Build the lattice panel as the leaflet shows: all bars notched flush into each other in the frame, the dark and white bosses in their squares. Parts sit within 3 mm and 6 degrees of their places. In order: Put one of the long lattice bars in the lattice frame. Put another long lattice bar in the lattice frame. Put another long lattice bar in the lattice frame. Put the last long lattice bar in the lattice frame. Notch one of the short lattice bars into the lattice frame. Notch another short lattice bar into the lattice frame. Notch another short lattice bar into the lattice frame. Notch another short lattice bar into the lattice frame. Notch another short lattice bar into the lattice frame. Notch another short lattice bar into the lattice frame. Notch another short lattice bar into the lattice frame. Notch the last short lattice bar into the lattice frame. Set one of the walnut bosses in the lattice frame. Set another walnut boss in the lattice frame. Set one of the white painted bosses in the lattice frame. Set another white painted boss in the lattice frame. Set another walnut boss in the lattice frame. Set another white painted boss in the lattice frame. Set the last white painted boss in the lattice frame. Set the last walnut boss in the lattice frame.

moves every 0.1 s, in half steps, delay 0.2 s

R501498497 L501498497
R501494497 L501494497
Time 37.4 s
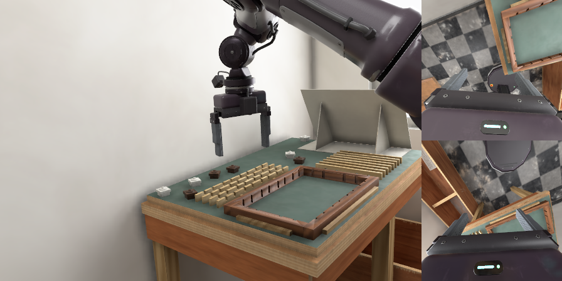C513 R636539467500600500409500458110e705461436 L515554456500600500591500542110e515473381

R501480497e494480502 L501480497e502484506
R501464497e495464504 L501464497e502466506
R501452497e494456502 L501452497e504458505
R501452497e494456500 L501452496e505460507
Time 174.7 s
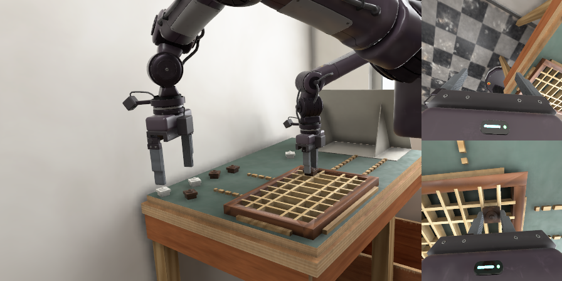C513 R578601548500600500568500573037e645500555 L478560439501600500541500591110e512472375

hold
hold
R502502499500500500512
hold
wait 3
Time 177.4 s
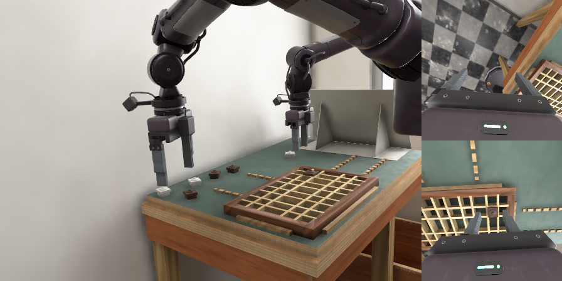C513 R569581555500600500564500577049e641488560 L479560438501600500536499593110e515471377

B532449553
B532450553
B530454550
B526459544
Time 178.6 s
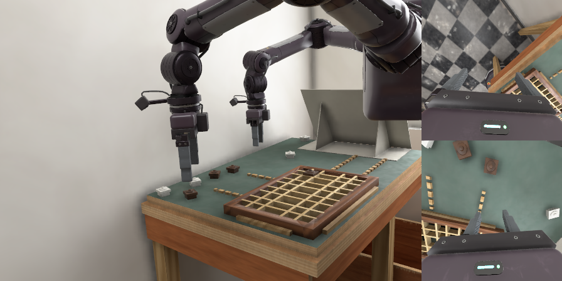C513 R539581580500600500539500592049e604487607 L486560441500600500508500600110e540472393

hold
hold
hold
R502498499500498500500
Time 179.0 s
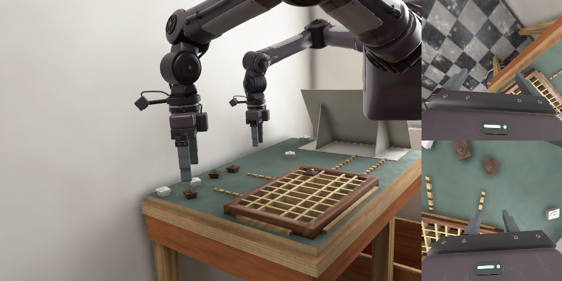C513 R538582581500600499539500592049e603488606 L485560442501600500508500600110e539471394

R495502504500488500500
R484508510500476500500
R475512513500462500500
R466514517500450500500
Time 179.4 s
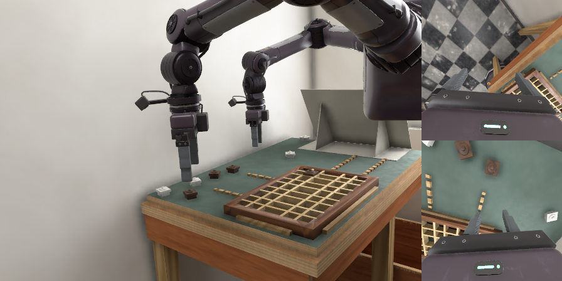C513 R537582581500600500533500594049e603488606 L486560442500600500508500600110e539471394

R464516519501444502500
R463518520501444502500
R463520522501442502500
R464520519500442500500
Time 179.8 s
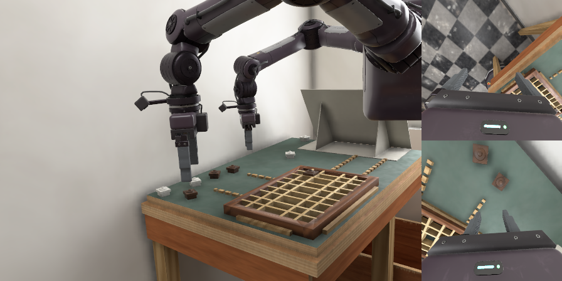C513 R529586585500600500495500600049e597488603 L486560442501600500508500600110e539471394

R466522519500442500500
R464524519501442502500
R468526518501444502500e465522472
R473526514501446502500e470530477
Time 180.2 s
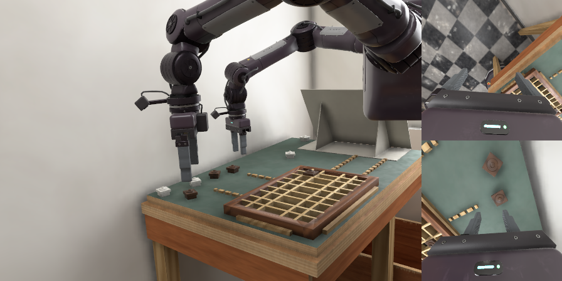C513 R521591589501600500453501588049e589489597 L486560442501600500508500600110e539471394

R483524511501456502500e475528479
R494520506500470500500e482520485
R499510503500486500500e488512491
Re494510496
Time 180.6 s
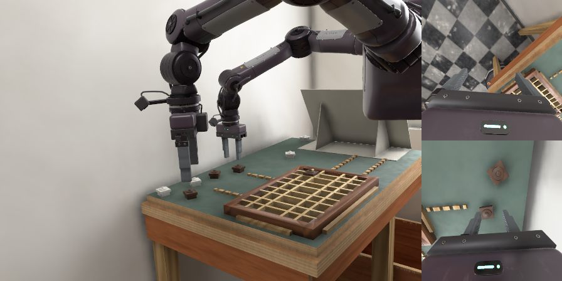C513 R515597592500600500424500565049e584494593 L485560442501600500508500600110e539471394

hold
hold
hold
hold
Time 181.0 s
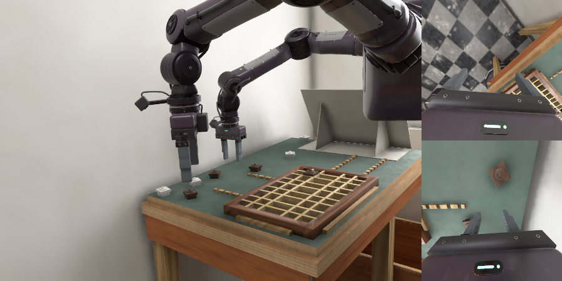C513 R515598592500600500422500563049e583495592 L486560442501600500508500600110e539472393

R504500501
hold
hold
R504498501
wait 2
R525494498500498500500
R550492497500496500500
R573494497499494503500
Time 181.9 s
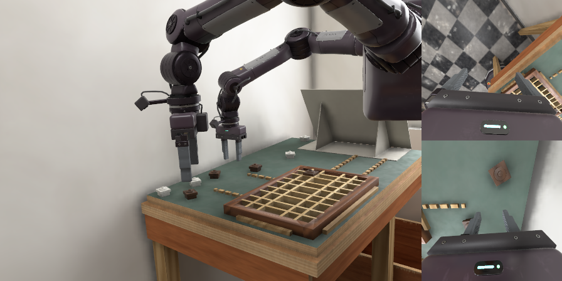C513 R515598592500600500422500563049e583495592 L486560442501600500508500600110e539471394

R588498496498492501500
R577502496500492500500
R554504496
R528504496 L500500500
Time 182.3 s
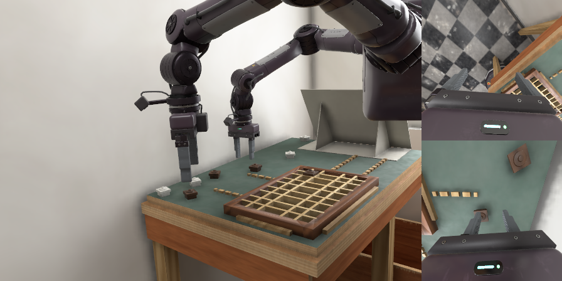C513 R529597591500600500419500559049e595492602 L486560442501600500508500600110e539471394

hold
hold
hold
R503518501
